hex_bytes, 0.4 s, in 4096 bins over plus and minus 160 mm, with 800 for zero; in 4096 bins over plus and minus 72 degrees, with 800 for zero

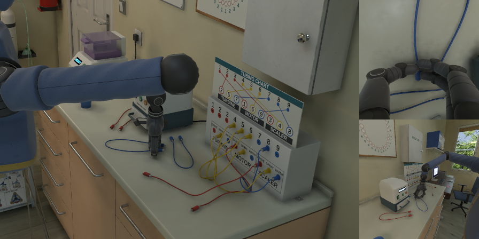R -51 1003 1775, 0 99 17, -2 -17 98, 0, tips 0 -14 158, 15 5 159, -15 13 160. Base. Camera 1909, 2 44 90, 100 -5 0

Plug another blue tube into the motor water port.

7FD8057C6800800800FFF8008227EA8007ED7F68007EB7FA800800800
